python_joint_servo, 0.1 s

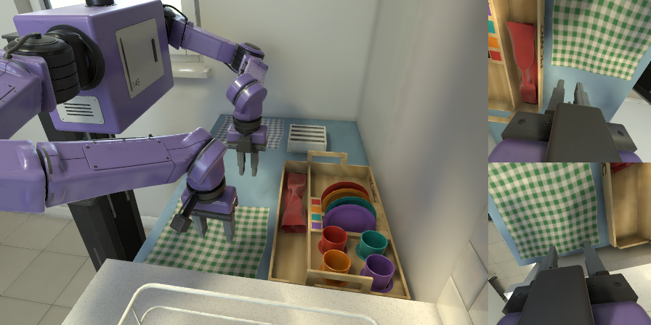R joints 82 82 75 131 -79 -78 -14, 362 -267 935, 2 15 -99, 100 -8 1, 51. L joints 68 13 95 100 -74 -114 33, 393 -49 950, 0 0 -100, -100 1 0, 22. Torso joints 843. Base. Camera 512 -716 1405, -16 83 -54, 98 18 -2
right.servo_j([1.438, 1.439, 1.308, 2.289, -1.377, -1.367, -0.239])
right.gripper.move(0.051)
left.servo_j([1.178, 0.224, 1.656, 1.741, -1.291, -1.997, 0.573])
left.gripper.move(0.022)
torso.move(0.843)
base.move(0.000, 0.000, 0.000)

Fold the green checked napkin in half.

right.servo_j([1.408, 1.419, 1.260, 2.346, -1.495, -1.455, -0.149])
right.gripper.move(0.044)
left.servo_j([1.108, 0.194, 1.593, 1.804, -1.383, -1.966, 0.662])
